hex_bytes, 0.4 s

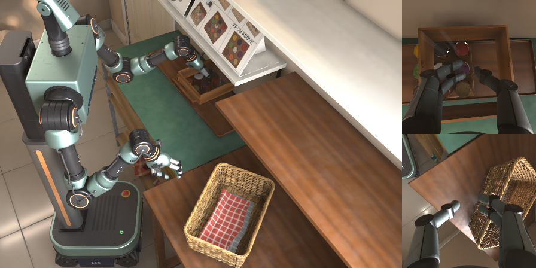R -74 1311 925, 42 90 8, 90 -43 2, 33, tips 0 -26 145, 12 25 147, -12 25 146. L 61 1337 1534, 47 85 23, 45 0 -90, 15, tips 0 16 145, 12 -18 147, -12 -14 145. Base. Camera 1484, 2 76 65, 100 -3 0

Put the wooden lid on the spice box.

800800800800800800BC080080080080080080080080080080060B803800800800FEC800800800800800800800800800800800800
